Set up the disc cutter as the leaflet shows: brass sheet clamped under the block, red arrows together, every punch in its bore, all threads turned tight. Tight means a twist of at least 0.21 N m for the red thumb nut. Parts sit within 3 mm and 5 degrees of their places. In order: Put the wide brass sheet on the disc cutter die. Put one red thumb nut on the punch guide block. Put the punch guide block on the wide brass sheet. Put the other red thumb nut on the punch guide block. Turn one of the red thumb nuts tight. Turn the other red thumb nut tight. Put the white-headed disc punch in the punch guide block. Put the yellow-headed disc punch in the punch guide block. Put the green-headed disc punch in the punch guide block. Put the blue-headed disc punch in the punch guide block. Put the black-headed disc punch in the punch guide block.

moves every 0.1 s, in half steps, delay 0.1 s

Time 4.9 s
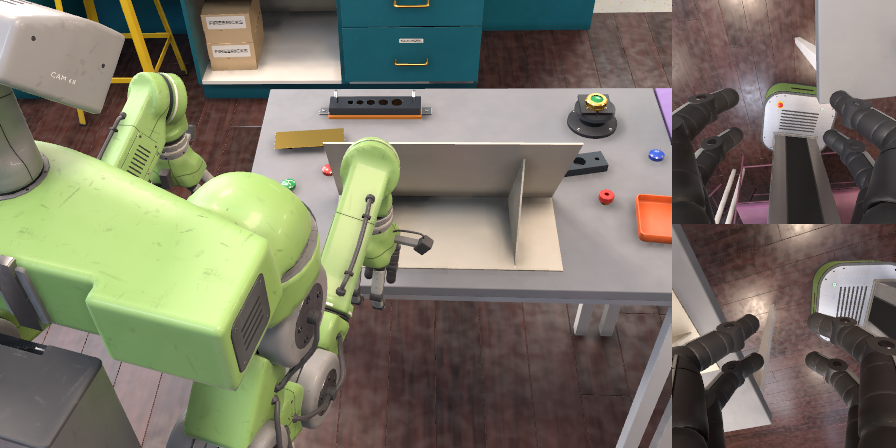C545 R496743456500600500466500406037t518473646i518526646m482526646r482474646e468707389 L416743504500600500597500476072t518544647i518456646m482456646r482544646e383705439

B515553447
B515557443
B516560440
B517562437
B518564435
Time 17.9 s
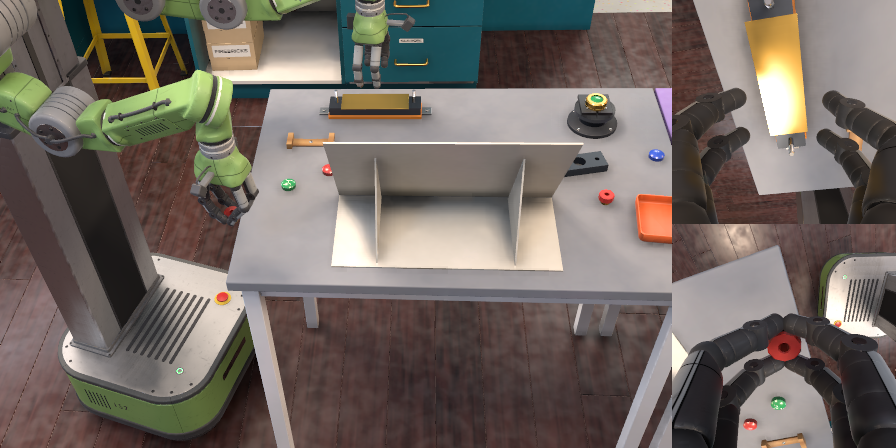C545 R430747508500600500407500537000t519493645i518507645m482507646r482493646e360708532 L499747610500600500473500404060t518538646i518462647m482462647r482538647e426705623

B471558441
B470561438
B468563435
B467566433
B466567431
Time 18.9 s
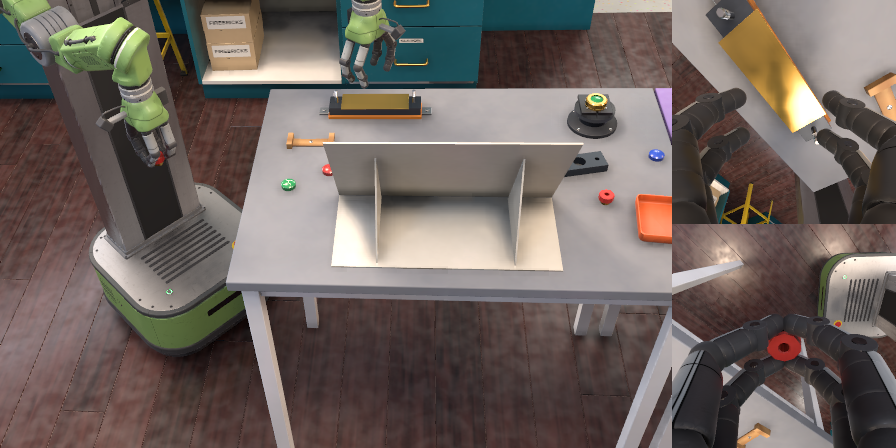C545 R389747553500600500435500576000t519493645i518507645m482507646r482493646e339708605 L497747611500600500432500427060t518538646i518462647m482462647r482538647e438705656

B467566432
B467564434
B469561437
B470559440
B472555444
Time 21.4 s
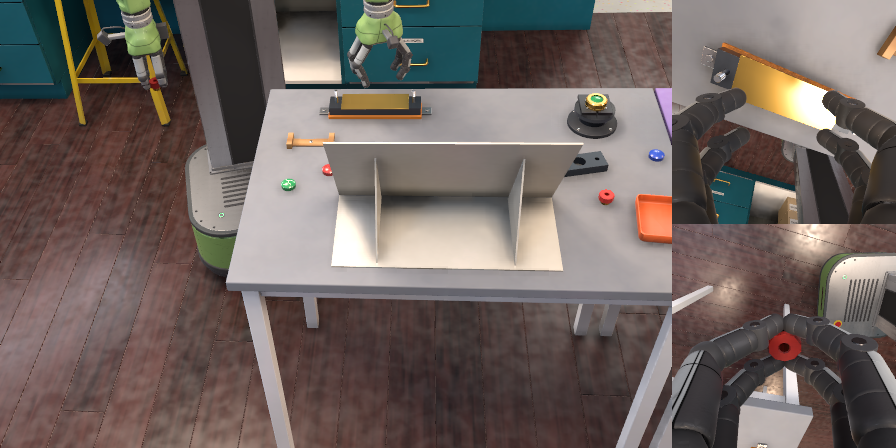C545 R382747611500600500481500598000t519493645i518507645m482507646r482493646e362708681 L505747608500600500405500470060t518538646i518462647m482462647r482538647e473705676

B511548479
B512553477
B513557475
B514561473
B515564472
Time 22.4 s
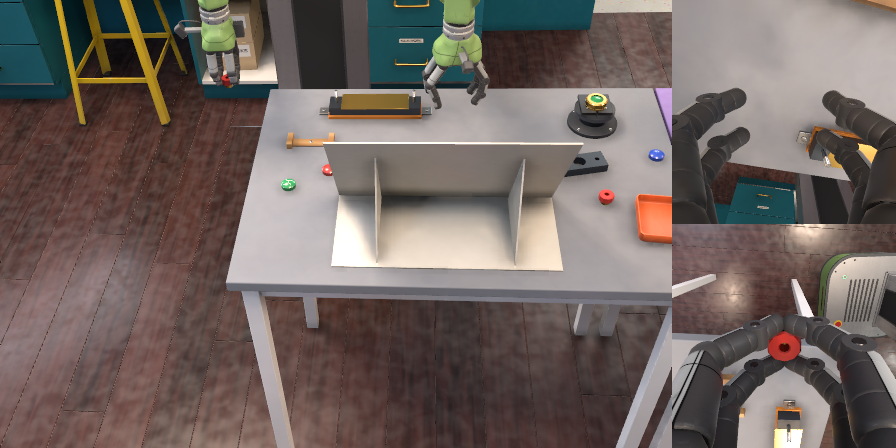C545 R425747610500600500501500600000t519493645i518507645m482507646r482493646e421708683 L545747583500600500401500490060t518538646i518462647m482462647r482538647e529705656

B516568470
B515566471
B515564472
B514561473
B513557475
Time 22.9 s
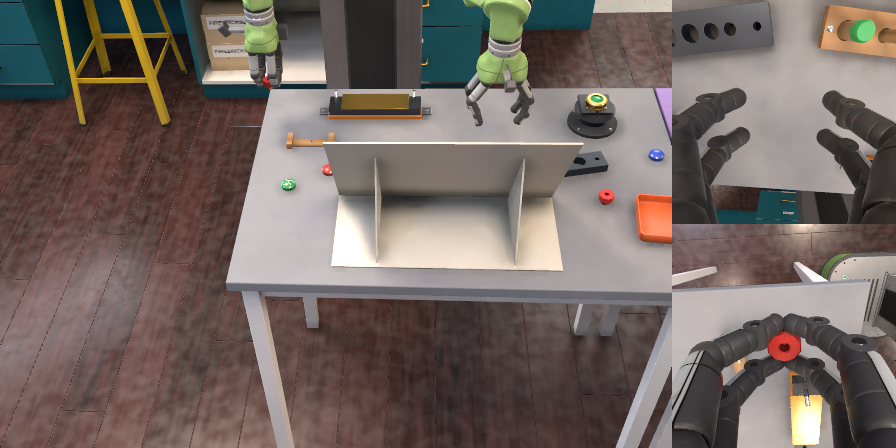C545 R445747607500600500510500599000t519493645i518507645m482507646r482493646e446708680 L562747568500600500400500499060t518538646i518462647m482462647r482538647e551705644

B512553476
B512549478
B510544480
B509539483
B507533486
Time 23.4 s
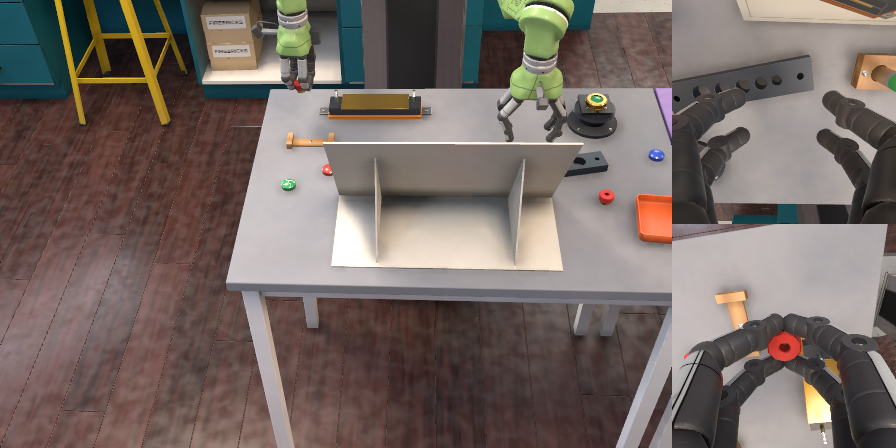C545 R463747602500600500519500598000t519493645i518507645m482507646r482493646e472708675 L576747554500600500400500508060t518538646i518462647m482462647r482538647e574705628

B506527488
B504520491
B503514494
B501507497
hold
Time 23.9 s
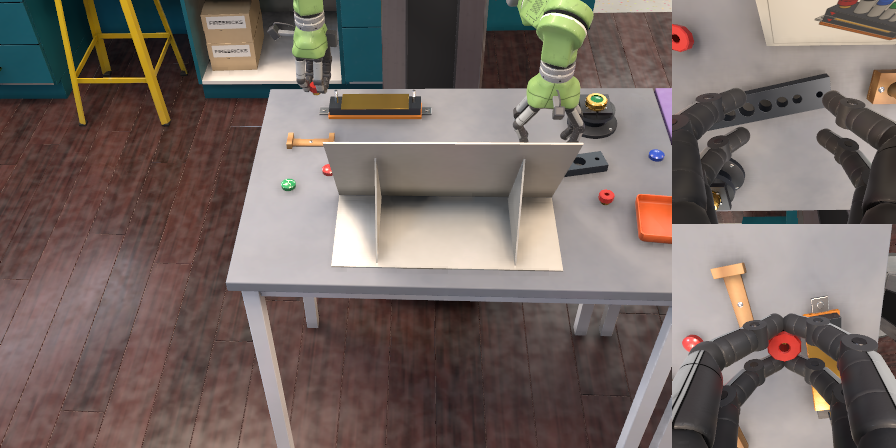C545 R469747600500600500522500598000t519493645i518507645m482507646r482493646e481708673 L581747548500600500401500511060t518538646i518462647m482462647r482538647e580705623

hold
hold
hold
hold
L503500501500496500500
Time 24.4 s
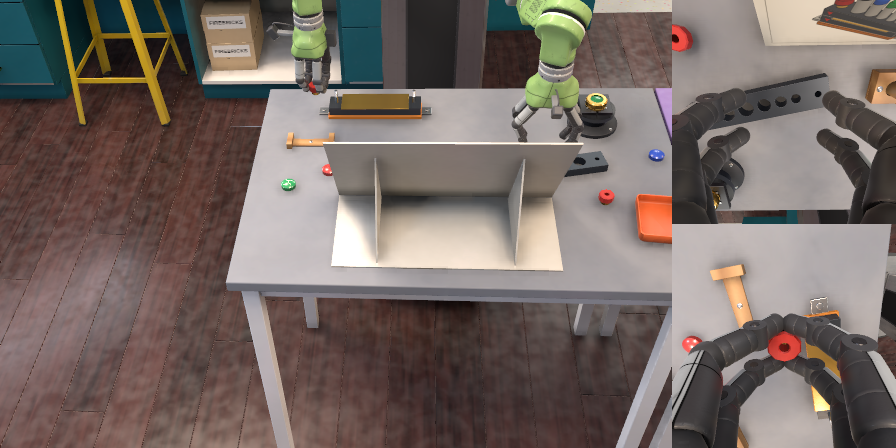C545 R469747600500600500522500598000t519493645i518507645m482507646r482493646e481708673 L581747549500600500401500511060t518538646i518462647m482462647r482538647e580705623

L507500506500482500500t500504500i500496500m500496500r500504500e501498502
L512502512500462500500
L518504516500444500500
L522510519500430500500
L524510518500424500500
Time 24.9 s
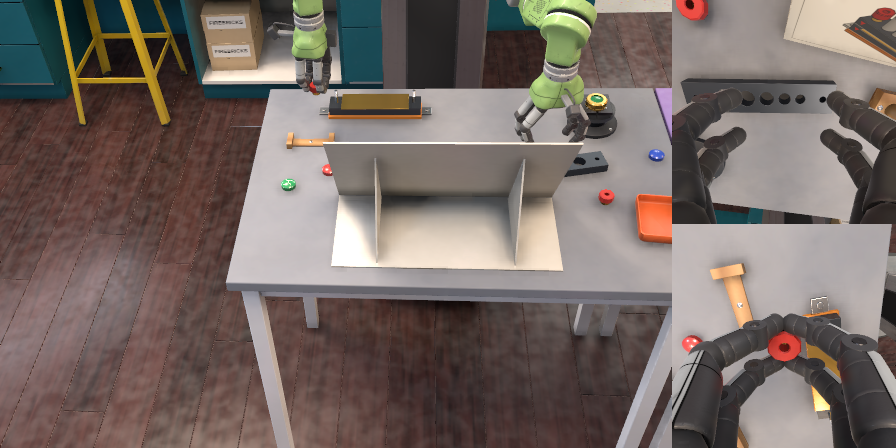C545 R469747600500600500522500598000t519493645i518507645m482507646r482493646e481708673 L584748551500600500404500473067t518542646i518458647m482459647r482541647e582707625

L521514517500422500500
L518516516500422500500
L517518514502422499500
L514518511502422499500
L511518510499422498500
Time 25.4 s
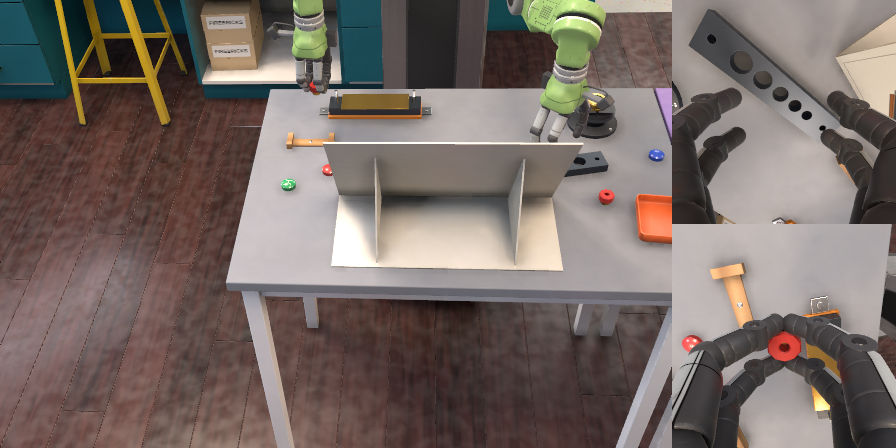C545 R469747600500600500522500598000t519493645i518507645m482507646r482493646e481708673 L589752554500600500438500421067t518542646i518458647m482458647r482541647e583712628

L509522509500422500500
L508526507500424500500
L505526506500430500500
L502524505500438500500
L502524504500458500500
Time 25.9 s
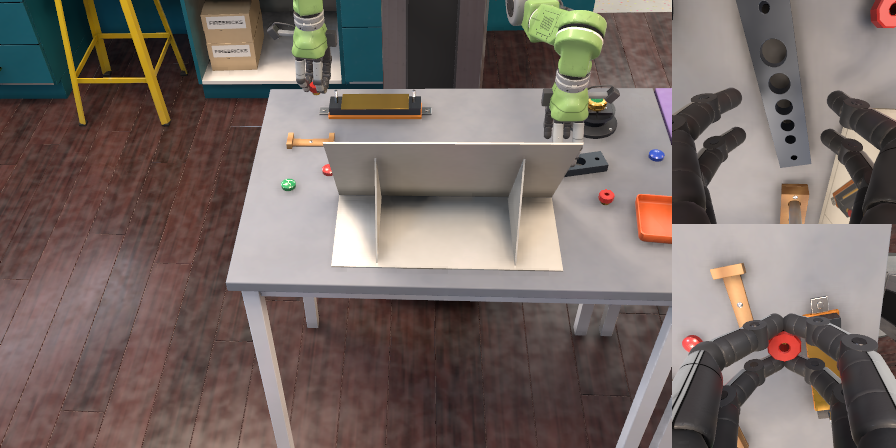C545 R469747600500600500522500598000t519493645i518507645m482507646r482493646e481708673 L591759556500600500505500400067t518542646i518458647m482458647r482541647e584720629

L501522502500480500500
L499514503500494500500
hold
hold
hold
R477500502 L496516502t500495500i500505500m500505500r500495500
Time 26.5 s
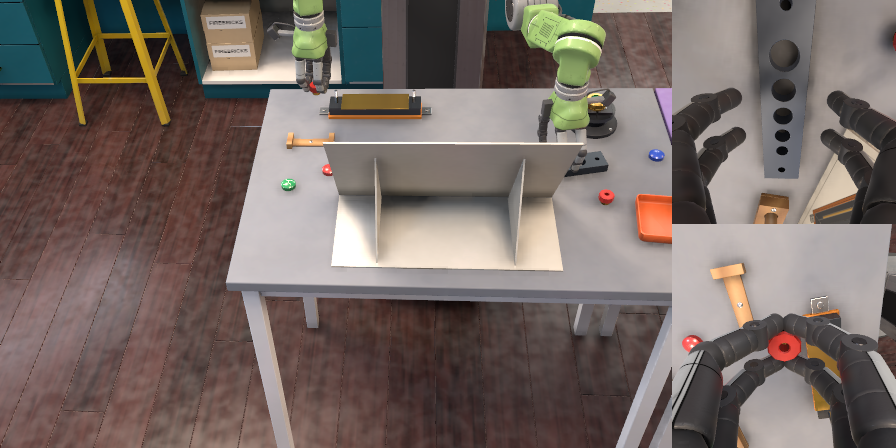C545 R469747600500600500522500598000t519493645i518507645m482507646r482493646e481708673 L591763556500600500514500401067t518542646i518458647m482458647r482541647e584722629

R450502501 L495532502
R424506502 L496536502499500498500t500495500i500505500m500505500r500495500
R409508502 L498526501t500495500i500505500m500505500r500495500
R402506501 L498514501t500495500i500505500m500505500r500495500
R408506500 L499504503t500495500i500505500m500505500r500495500
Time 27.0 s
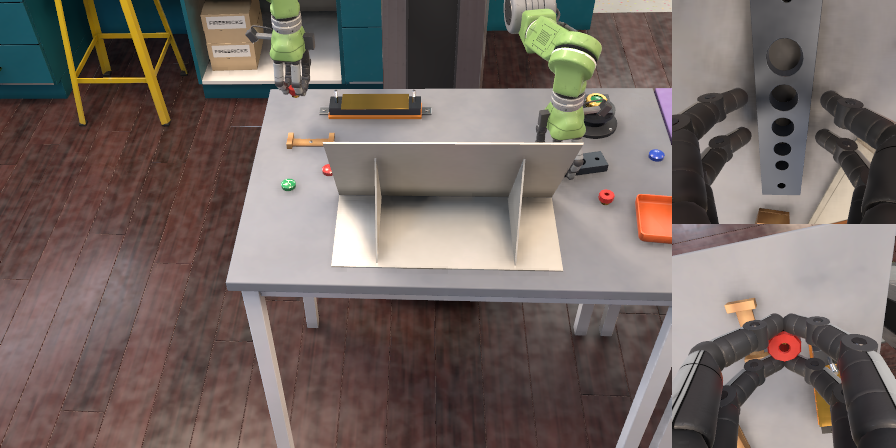C545 R453748600500600500522500598000t519493645i518507645m482507646r482493646e476708669 L590770556500600500514500401054t518534646i518465647m482465647r482535647e584725630

R426504501 Lt500495500i500506500m500505500r500495500
R448502502 Lt500495500i500506500m500505500r500495500
R473500504 Lt500495500i500506500m500505500r500494500
Lt500498500i500501500m500505500r500494500
R501498502 Li500503499m500502499r500498499
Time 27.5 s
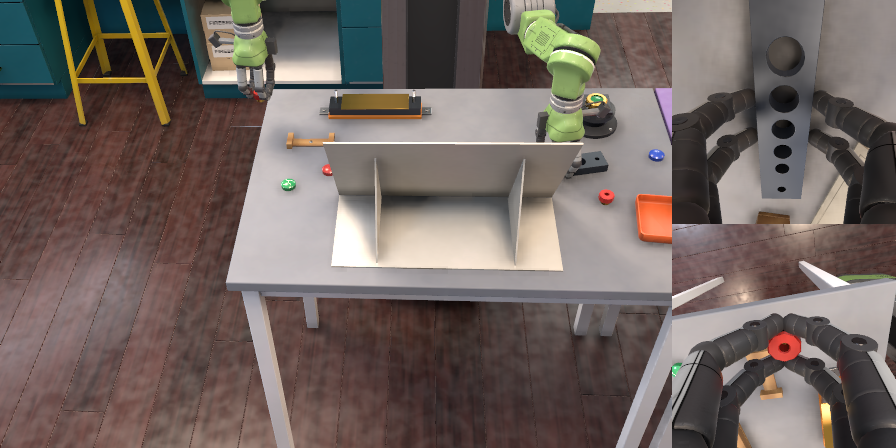C545 R438749600500600500522500598000t519493645i518507645m482507646r482493646e471707666 L590770556500600500514500401041t518528647i518471647m482471647r482529647e583726631

Lt500487496i500521494m500519494r500481494
Lt500474490i500537484m500536485r500465485
L501496502t500467485i500546475m500545476r500455476
L501484502i500545476m500544477
L499466503
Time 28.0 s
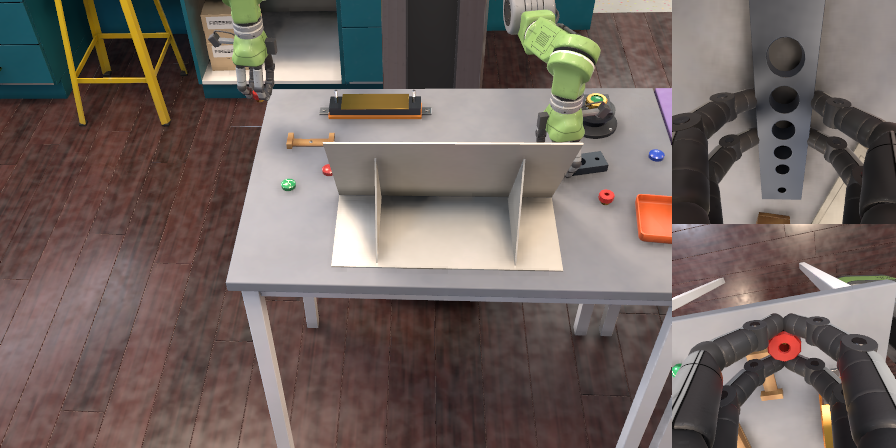C545 R438749600500600500522500598000t519493645i518507645m482507646r482493646e471707666 L590770556500600500514500401037t518526646i518473646m482473646r482526646e583726631

L494436505
L484416509
L462406524498502501500
L438414537500504500500
L417440549500506500500
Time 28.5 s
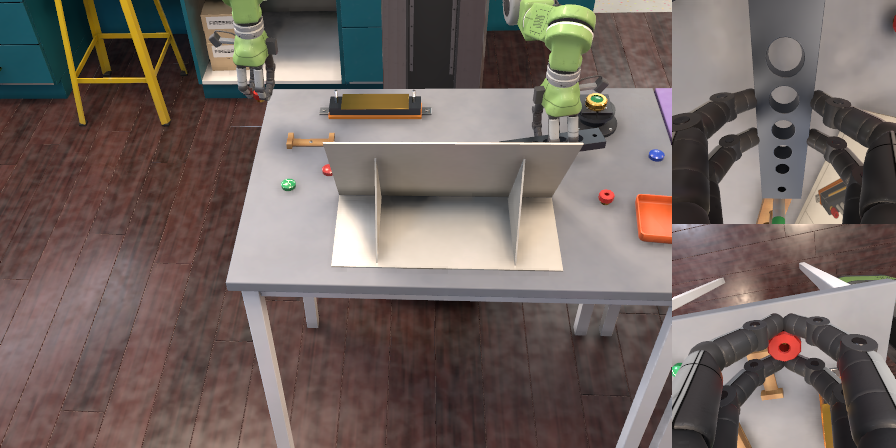C545 R438749599500600500522500598000t519493645i518507645m482507646r482493646e472707666 L583753560500600499513499401037t518526646i518473646m482473646r482526646e581718633

L407468556501506502500
L400484561501506502500
L400490561503506501500
L401492563502508499500
L401492563500508500500
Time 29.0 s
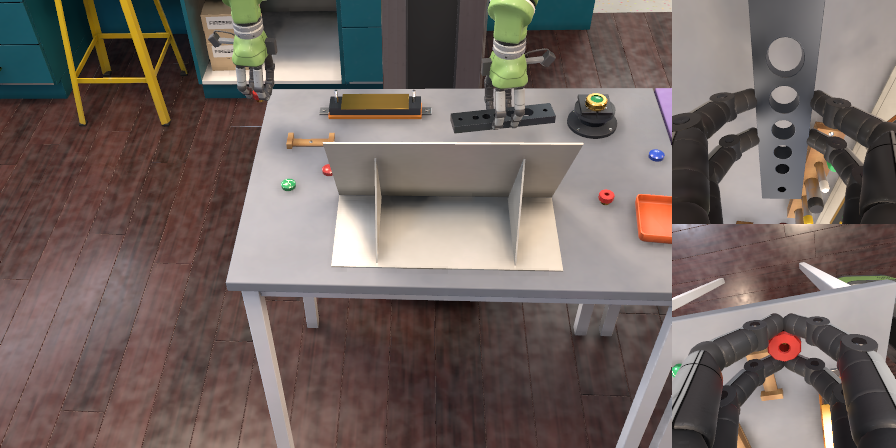C545 R438749599500600500522500598000t519493645i518507645m482507646r482493646e471707666 L559750575501600500507500400037t518526646i518473646m482473646r482526646e575715645

L401492563499508503500
L401492563501506502500
L398492562501506502500
L400494561501506502500
L401494563501508502500
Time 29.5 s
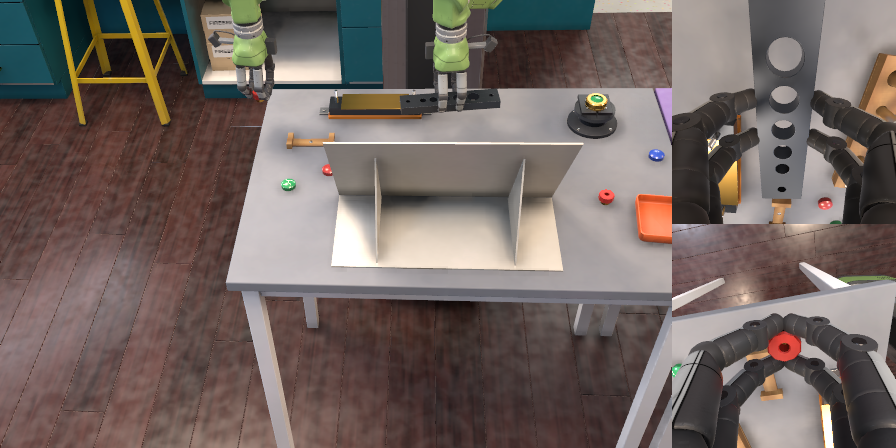C545 R438749600500600500522500598000t519493645i518507645m482507646r482493646e471707666 L533750590501600500502500400037t518526646i518473646m482473646r482526646e570715652

L401492563501508502500
L401492563501508502500
L403492562501506502500
L408496559501506502500
L417502553499506503500
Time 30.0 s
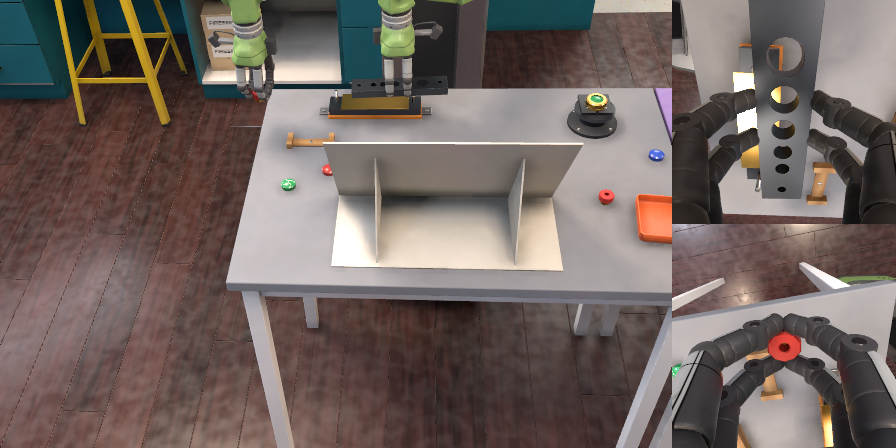C545 R438749600500600500522500598000t519493645i518507645m482507646r482493646e472707666 L508750605502600500496500400037t518526646i518473646m482473646r482526646e562715653

L442512537
L468514521
L489508509
hold
hold
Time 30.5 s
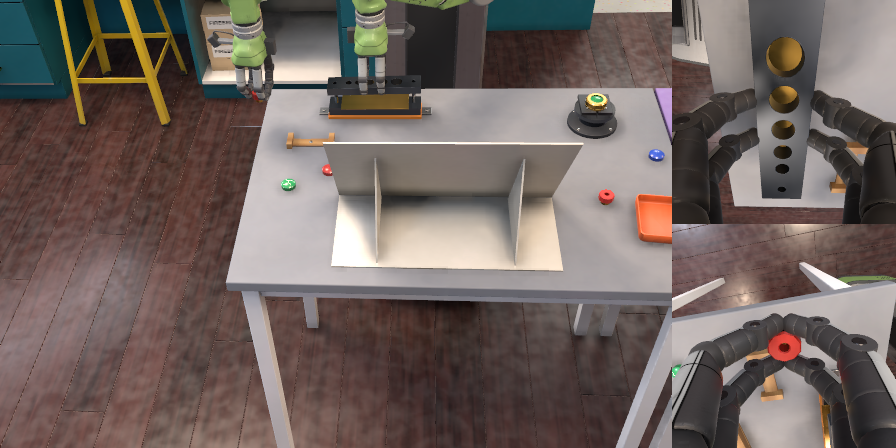C545 R438750600500600500522500598000t519493645i518507645m482507646r482493646e471707666 L500754611501600500494500400037t518526646i518473646m482473646r482526646e558718653

R503498503
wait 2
L501494502
R503498503
hold
Le515450509
Le515450509
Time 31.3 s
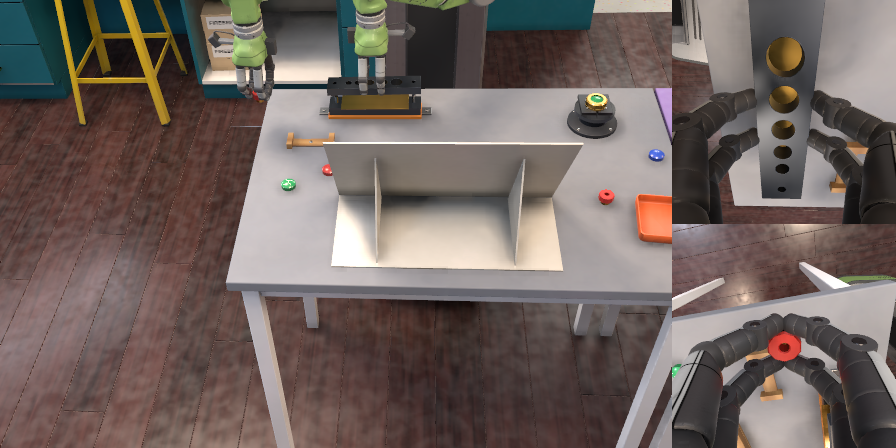C545 R438750600500600500522500598000t519493645i518507645m482507646r482493646e472707666 L499754611501600500494500400037t518526646i518473646m482473646r482526646e558718653

Le515450509
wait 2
L503494503501502502500
L505496502
L505498502
L503500501e503500501
L501500502e503498501
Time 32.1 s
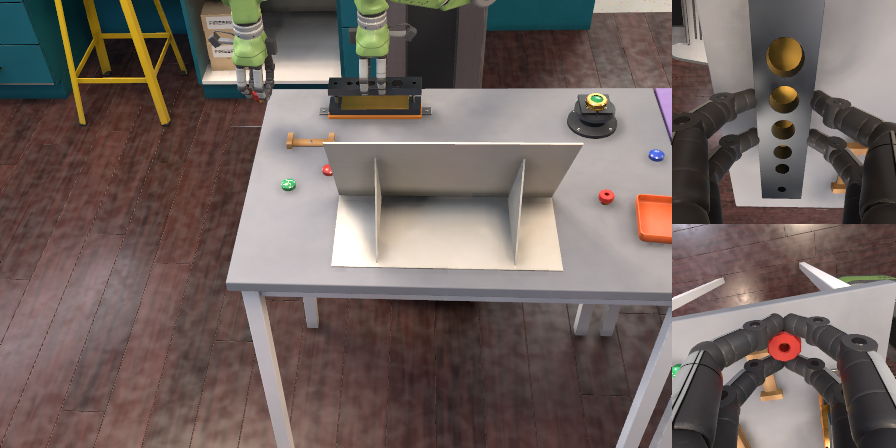C545 R438750600500600500522500598000t519493645i518507645m482507646r482493646e472707666 L500755610500600500493500400037t518526646i518473646m482473646r482526646e558719653

L501502502e503498503
L502502504e503500501
L503504501e503502503
Le502498499
hold
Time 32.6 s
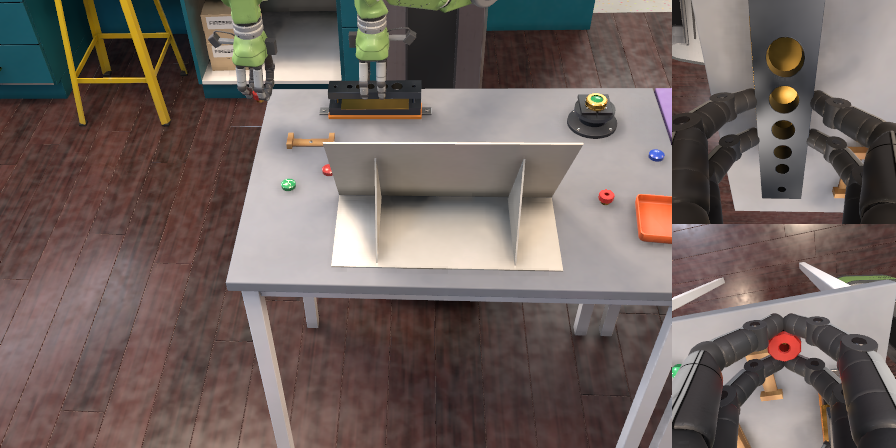C545 R438750600500600500522500598000t519493645i518507645m482507646r482493646e472707666 L500757611500600500493500400037t518526646i518473646m482473646r482526646e559719654

hold
hold
L501508502e503500503
L501524502e506506504
L503528501e507508506
L503518501e506506504
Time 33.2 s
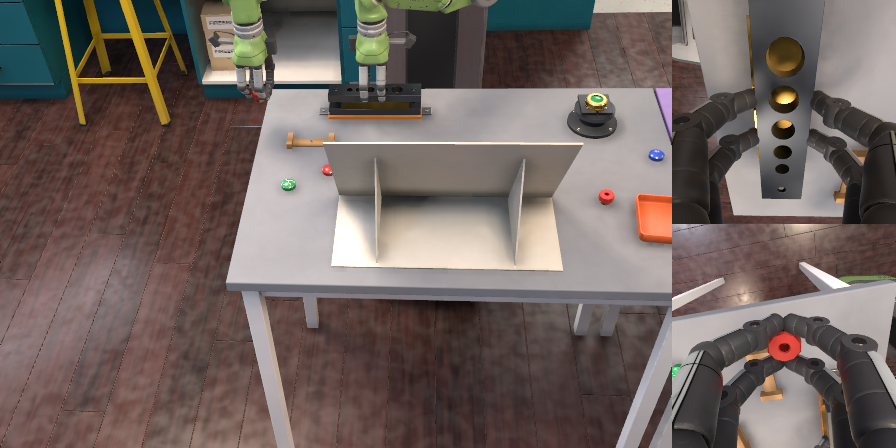C545 R438750600500600500522500598000t519493645i518507645m482507646r482493646e472707666 L500761611500600500493500400037t518526646i518473646m482473646r482526646e560721654

L503504501
L503498501
L503496501
hold
R505498502500496500500 L503502501t500476490i500536484m500535485r500465485
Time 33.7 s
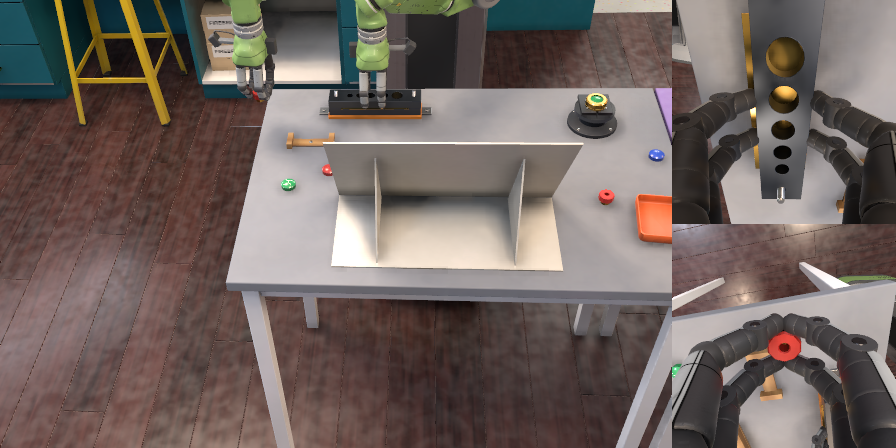C545 R438750600500600500522500598000t519493645i518507645m482507646r482493646e472707666 L500763611500600500493500400037t518526646i518473646m482473646r482526646e560721655

R518498505500480500500 Lt500491498i500513497m500513497r500487497
R534498511500462500500 L503500501t500501500i500500501m500500501r500501500
R549498515500440500500 Lt500501500i500499500m500499500r500501500
R558498517500426500500e524502529 L503496501t500502500i500499500m500499500r500501500
R562498520500420500500e524512529 L503480501500496500500t500502500i500499500m500499500r500502500
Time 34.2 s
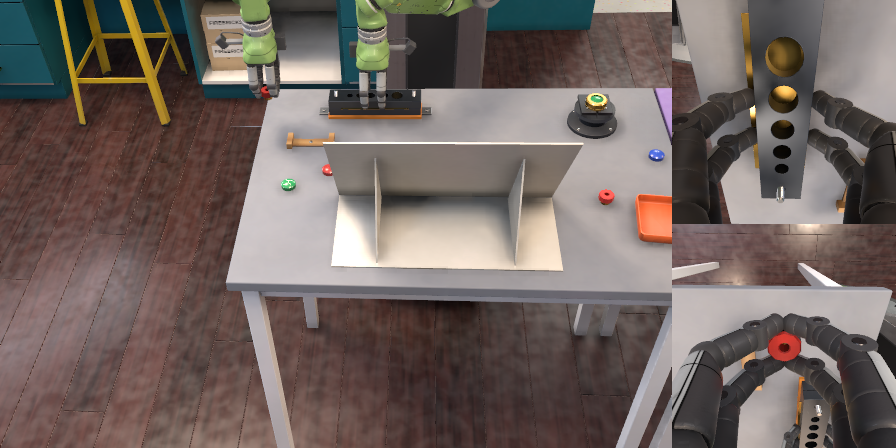C545 R445750602500600500489500599000t519493645i518507645m482507646r482493646e476707671 L500763610500600500493500400042t518528646i518470647m482470647r482528646e560721654

R562498520500420500500e521516528 L506462499501490502500t500506500i500495500m500496500r500506500
R565498521500418500500 L524446491498472501500t500508500i500491499m500491499r500510500
R565500521502418499500e517506527 L549442478500452500500i500493499m500493499r500508500
R565500521502418499500 L576454463500442500500t500504501i500496500m500496500
R563500517502420499500e513504525 L595474452502440499500
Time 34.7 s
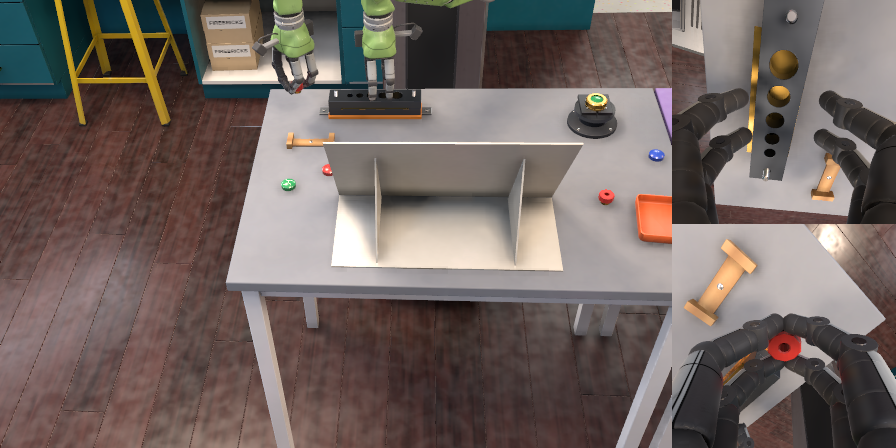C545 R461749607499600500426499567000t519493645i518507645m482507646r482493646e481709679 L506752607499600500517500402058t518536646i518462646m482463646r482537646e563715654

R561502518501420497500 L606490447501440497500
R558502517499420498500e509506524 L607496445501442497500
R554506517499422498500e508504523 L606500443499444498500
R545510517500428500500e505502520 L606502443499444498500
R529514511502446499500 L604500439499444498500
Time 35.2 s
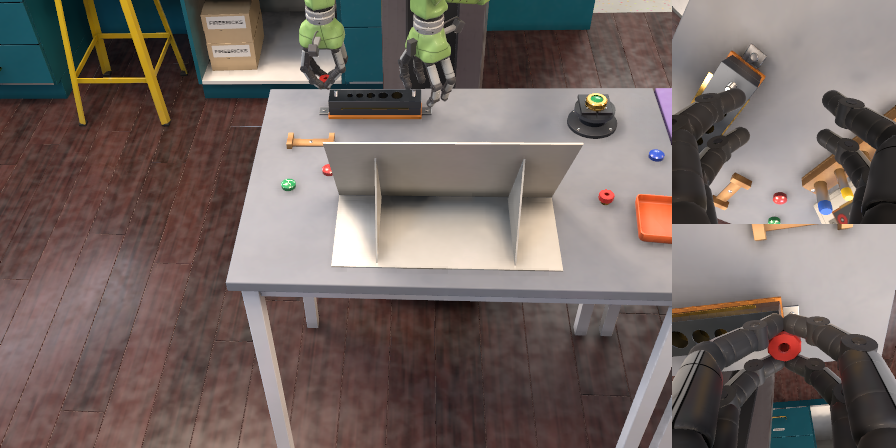C545 R476751611500600499400500503000t519493645i518507645m482507646r482493646e483710685 L532750593499600500564501423060t518538647i518462647m482462647r482538646e571715654

R516516506502466499500 L603500438499444498500
R505512502 L600500435499444498500
R502504504499496498500 L600500435501444497500
L599500433501444497500
L598498431499444498500
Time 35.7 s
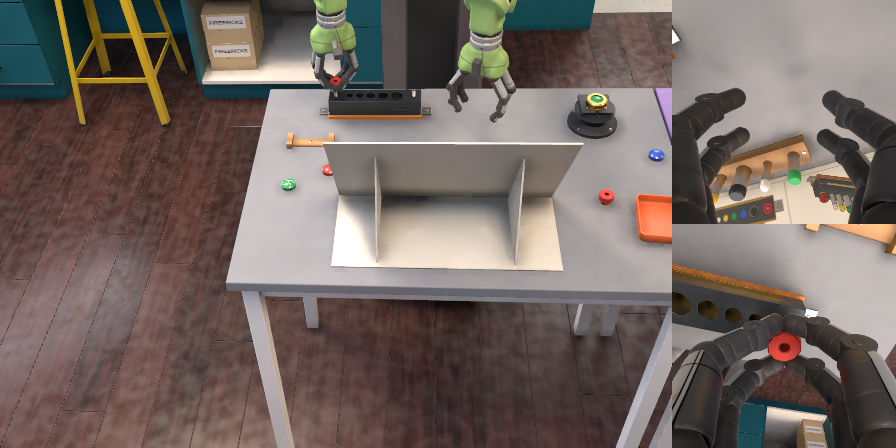C545 R479753612500600500402500481000t519493645i518507645m482507646r482493646e483711687 L558750576499600501593501463060t518538647i518462647m482462647r482538646e575715645

L597498427499444498500
L596498426499444498500
L592500423497444499500
L590500424497444499500
L591498421499444498500
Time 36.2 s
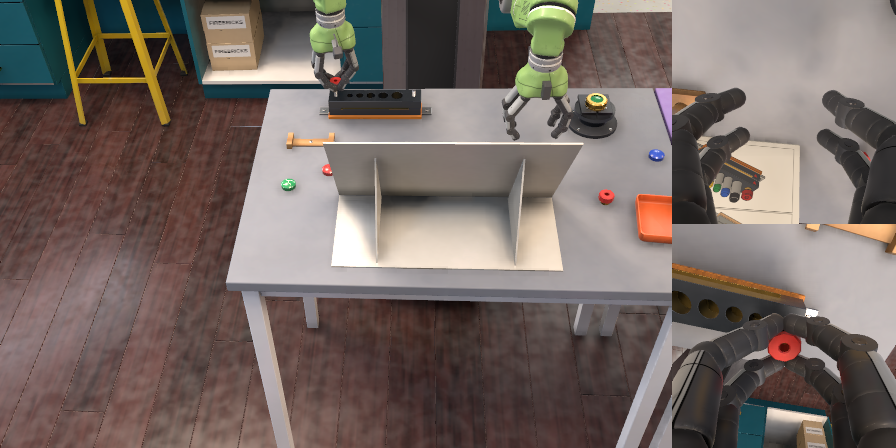C545 R479753612500600500402500481000t519493645i518507645m482507646r482493646e483711687 L580750559499600501600501507060t518538647i518462647m482462647r482538646e580715631

L590498422499444498500
L588502423497442497500
L583510427497442497500
L571528439497440499500
L555546451497442499500
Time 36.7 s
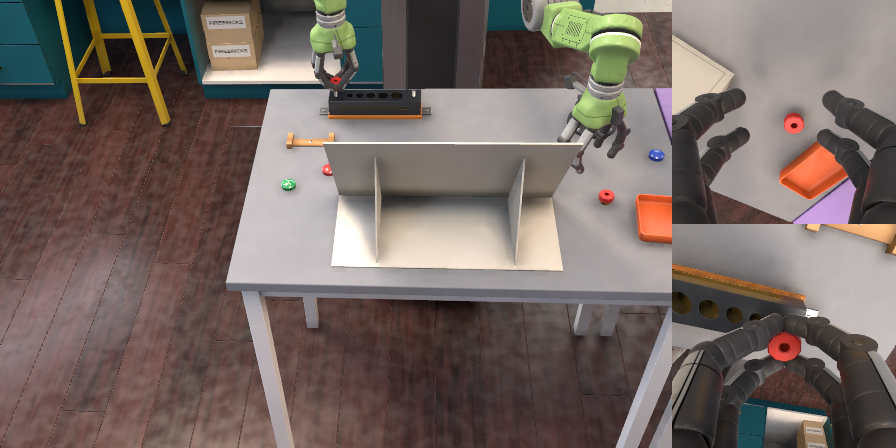C545 R479753612500600500402500481000t519493645i518507645m482507646r482493646e483711687 L605752537500600501581499559060t518538647i518462647m482462647r482538646e592710608

L531554472497456499500
L513546490495474498500
L501528502
L497510503
Le498478501
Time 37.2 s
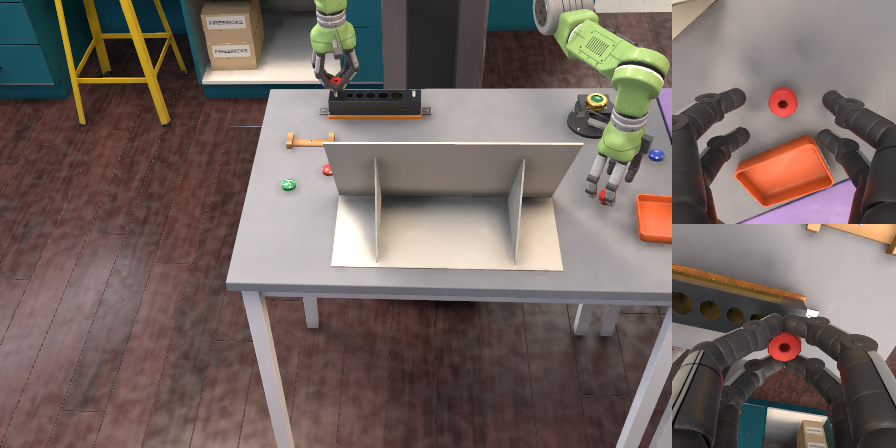C545 R479753612500600500402500481000t519493645i518507645m482507646r482493646e483711687 L611763532500600500562500578060t518538647i518462647m482462647r482538646e594711607

L499500503500500500500
hold
hold
hold
hold
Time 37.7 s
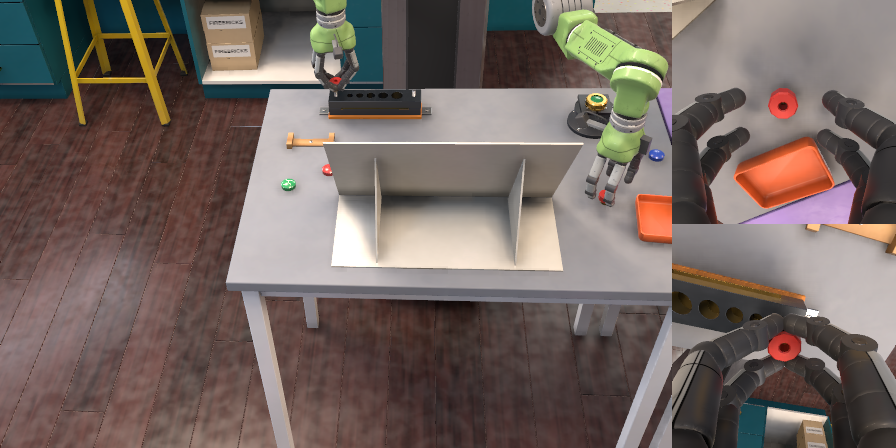C545 R479753612500600500402500481000t519493645i518507645m482507646r482493646e483711687 L611763532500600500562500578060t518538647i518462647m482462647r482538646e594711607

R496500502 L497496503
L497494503
hold
R497498503
hold
hold
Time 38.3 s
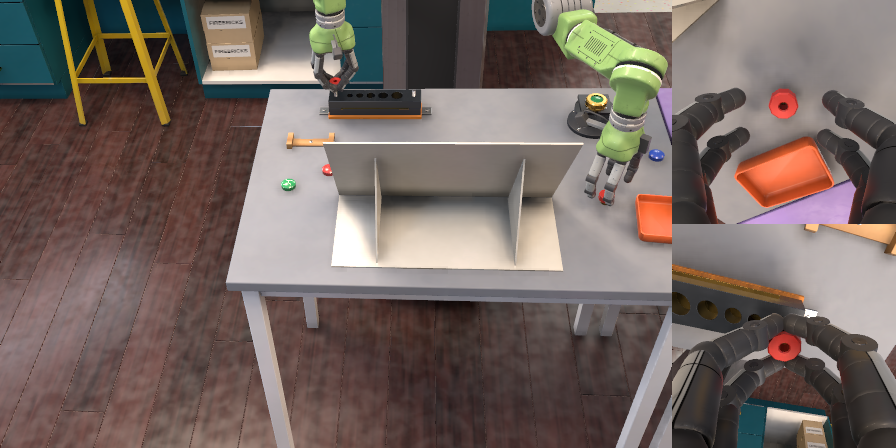C545 R479753612500600500402500481000t519493645i518507645m482507646r482493646e483711687 L611763532500600500562500578060t518538647i518462647m482462647r482538646e594711607

R499500503 L497514503t500495500i500505500m500505500r500495500
R499502503 L497528503
R500504500 L497534503t500495500i500505500m500505500r500495500
R500504500 L498526501t500494500i500505500m500505500r500495500
R499506503 L498514501t500494500i500505500m500505500r500495500
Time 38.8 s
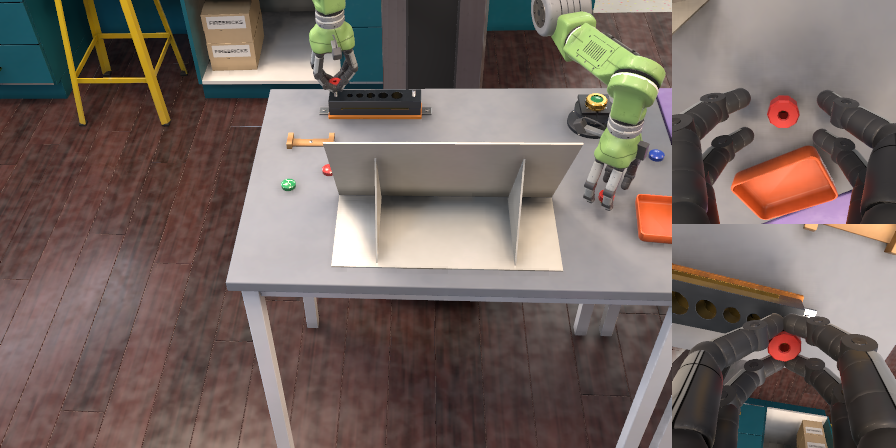C545 R479754612500600500402500481000t519493645i518507645m482507646r482493646e483711687 L610767532500600500562500578051t518533647i518466647m482466647r482534647e594712607

R500508504 Lt500494500i500505500m500505500r500495500
R500512504 Lt500494500i500506500m500505500r500495500
R499512503 Lt500494500i500506500m500505500r500495500
Lt500494500i500506500m500505500r500495500
R499502503 Lt500494500i500506500m500505500r500495500
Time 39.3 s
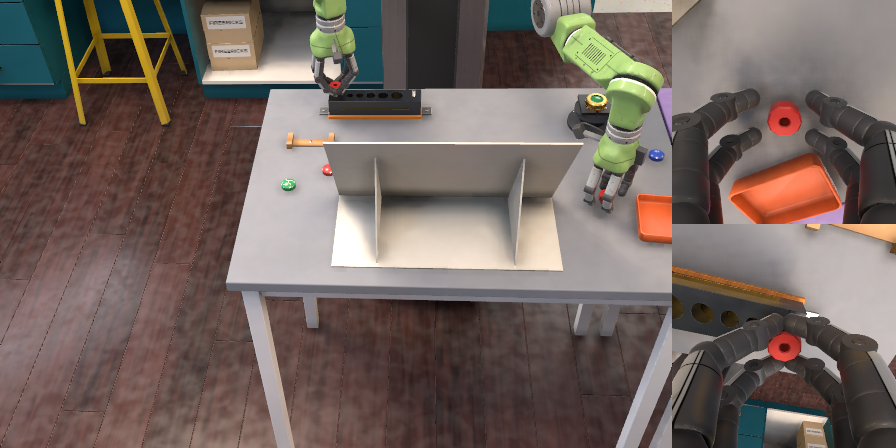C545 R479757612500600500402500481000t519494645i518507645m482507645r482493645e483712687 L610769532500600500562500578031t518522647i518475647m482474647r482526647e594712607

Lt500494500i500506500m500505500r500495500
Lt500494500i500506500m500505500r500495500
Lt500494500i500506500m500505500r500495500
Lt500494500i500506500m500505500r500495500
Lt500494500i500506500m500505500r500495500
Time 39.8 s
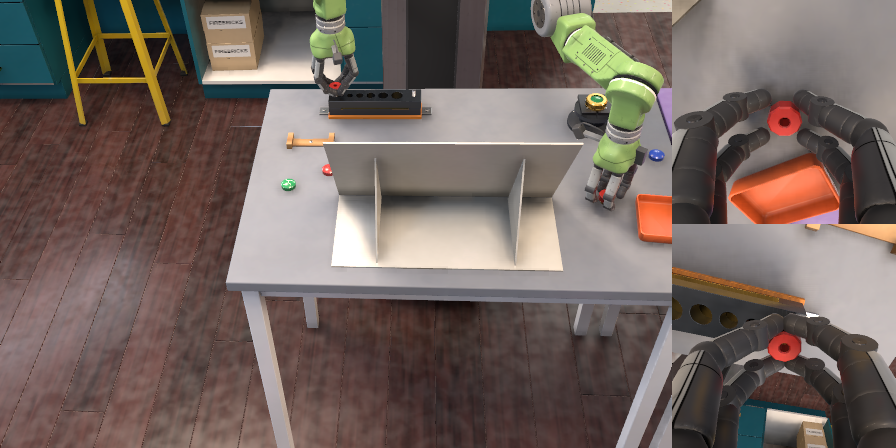C545 R479757612500600500402500481000t519494645i518507645m482507645r482493645e483712687 L610770532500600500562500578013t518513647i518484647m482482647r482518647e594712607

Lt500494500i500506500m500505500r500495500
Lt500494500i500506500m500505500r500495500
Li500506500m500505500r500495500
Lt500499499i500506499m500501500r500495500
Li500505499r500495500
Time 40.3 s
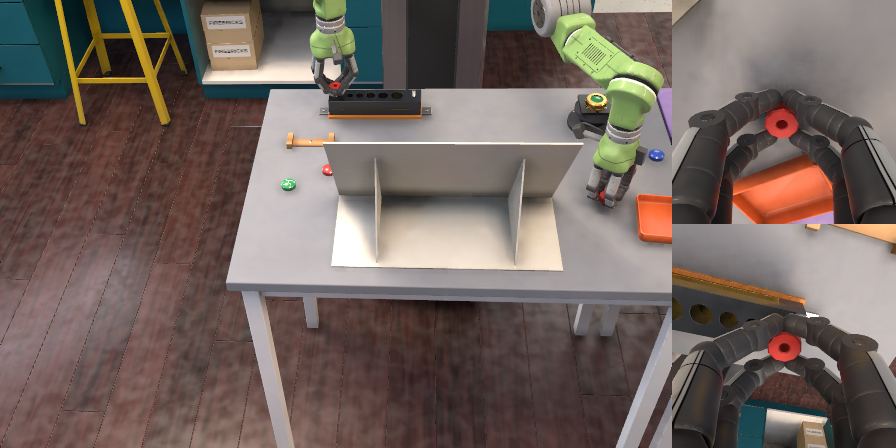C545 R479757612500600500402500481000t519494645i518507645m482507645r482493645e483712687 L610769532500600500562500578000t519505648i518491648m482488647r482511647e594712607

Lt500495498i500505497m500505498r500497498
L499496503t500491496i500509495m500511495r500493496
L499484503t500491497i500509496m500512496
L499468503500496500500m500509497r500493497
L494444507500490500500t499494497
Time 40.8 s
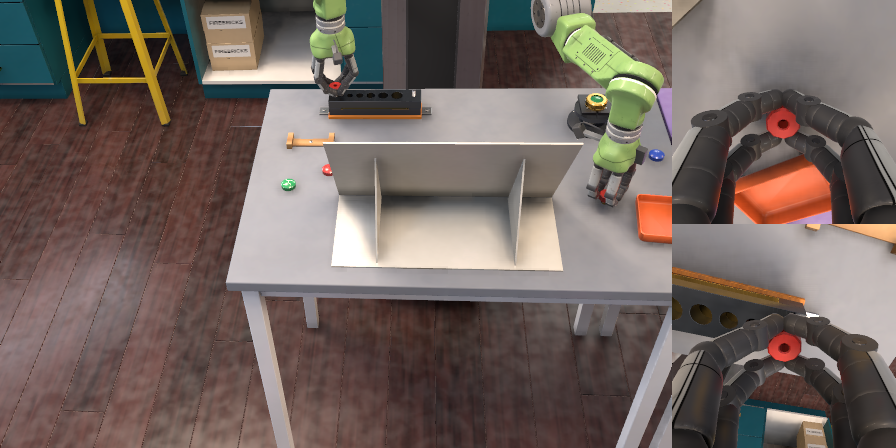C545 R479757612500600500402500481000t519494645i518507645m482507645r482493645e483712687 L610768532500600500562500578000t519504647i518492647m482493645r482508645e594712607

L485426516500484500500
L464422532500478500500
L444430550500474500500
L426454564502474499500
L417476573503474501500
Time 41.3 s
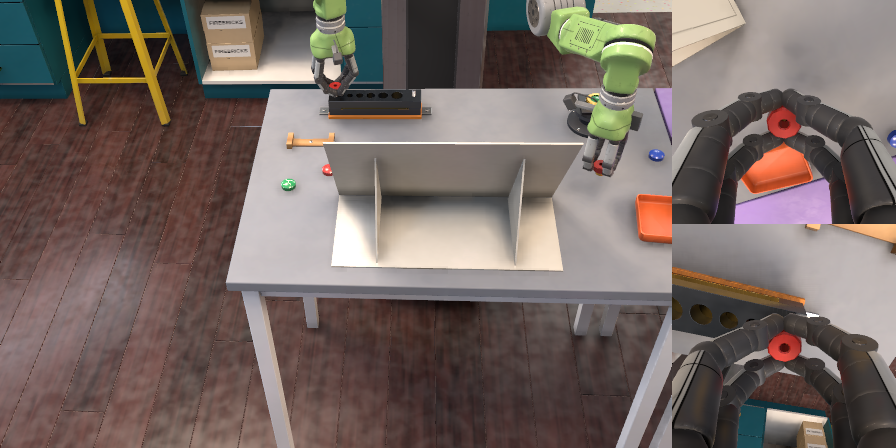C545 R479757612500600500402500481000t519494645i518507645m482507645r482493645e483712687 L604752538500600499550501587000t519504647i518493647m482493645r482508645e591714611

L412492577503476501500
L411498580503478501500
L410500578503478501500
L412500577503478501500
L412500577503476501500
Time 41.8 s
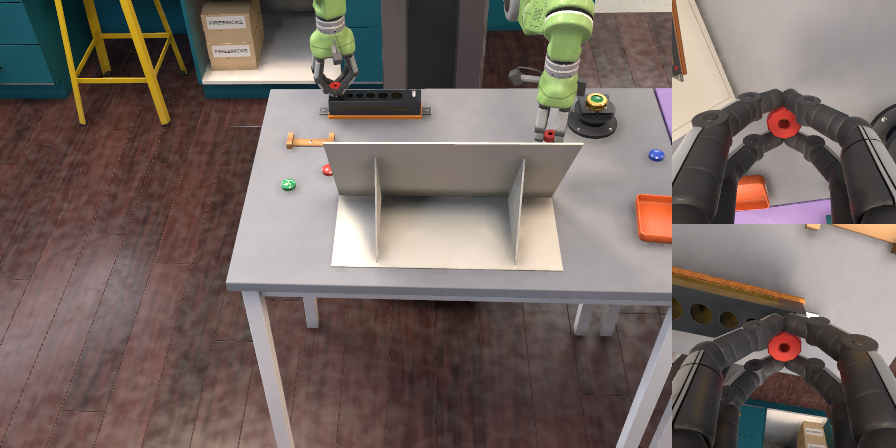C545 R479757612500600500402500481000t519494645i518507645m482507645r482493645e483712687 L580749558500600499528501596000t519504647i518493647m482493645r482508645e579715633

L411500580503478501500
L411500580503478501500
L413500579503478501500
L412500577503478501500
L410500578501478502500
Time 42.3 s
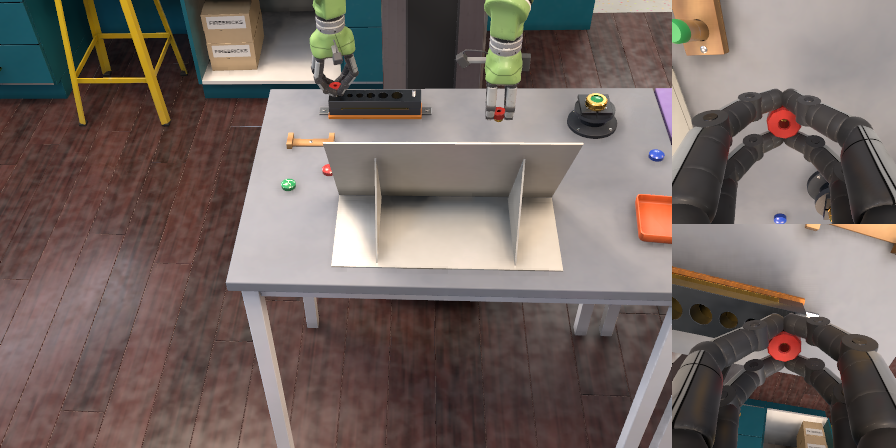C545 R479757612500600500402500481000t519494645i518507645m482507645r482493645e483712687 L558749578500600499509501600000t519504647i518493647m482493645r482508645e575715649

L411500580501478502500
L413500579503478501500
L413500579503476501500
Re500502500 L412502577501476502500e497488528
L417504573501478502500
